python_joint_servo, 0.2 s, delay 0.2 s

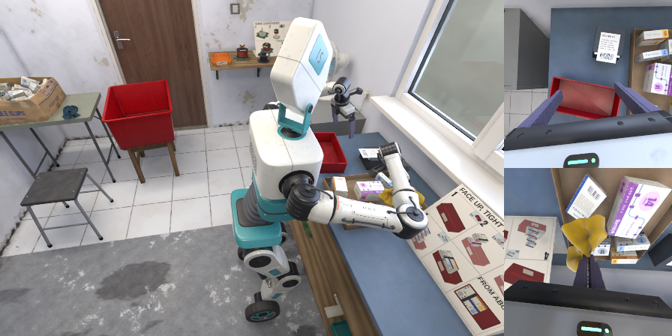R joints 84 21 -83 96 -128 89 -100, 586 -66 143, 55 -5 -83, 11 99 1, 3. L joints 65 59 -40 118 -107 112 56, 462 321 208, 31 6 -95, 19 -98 0, 128. Torso joints 335. Base. Camera -185 -707 955, 12 72 -68, 99 -15 1
right.servo_j([1.463, 0.373, -1.442, 1.684, -2.238, 1.556, -1.753])
right.gripper.move(0.003)
left.servo_j([1.126, 1.024, -0.690, 2.051, -1.869, 1.949, 0.984])
left.gripper.move(0.128)
torso.move(0.335)
base.move(0.000, 0.000, 0.000)

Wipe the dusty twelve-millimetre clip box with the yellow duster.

right.servo_j([1.445, 0.545, -1.412, 1.997, -2.174, 1.738, -1.500])
right.gripper.move(0.001)
